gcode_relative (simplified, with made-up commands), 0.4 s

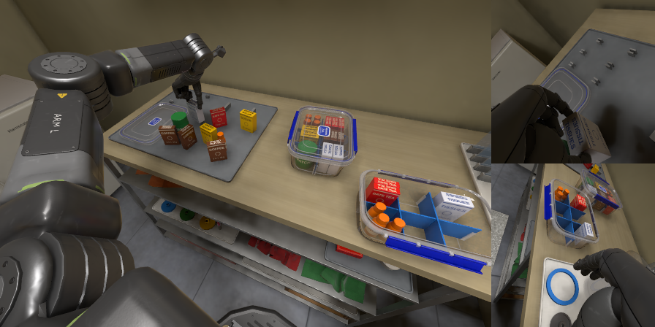R 460 -479 1021, 0 0 -100, 26 97 0, 96, tips 15 -12 123, 21 106 124, 4 106 125, -13 107 122, -28 104 102. L 550 590 951, 0 -1 -100, -16 -99 1, 31, tips 15 -19 125, 15 -87 125, 6 -43 74, -10 -40 66, -21 -39 60. Base. Head 34 43. Camera 102 46 1335, 55 40 -73, 55 -83 -5

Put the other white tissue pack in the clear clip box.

T2 G91 G1 X-1.4 Y-21.5 Z66.3 A0.4 B0.3 C-4.0 S27.5
